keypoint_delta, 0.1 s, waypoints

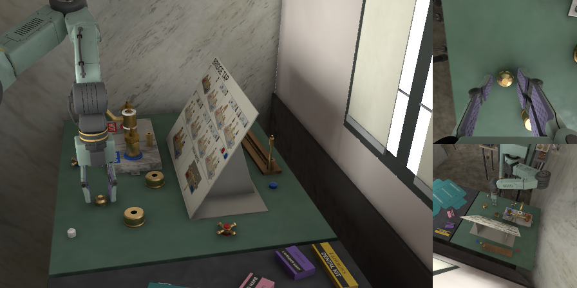R -264 665 1009, 0 100 0, 94 0 33, 44. Base. Camera 1456, 1 46 89, 100 -2 0

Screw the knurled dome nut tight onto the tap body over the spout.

R500509500521500507479500492 B500500500
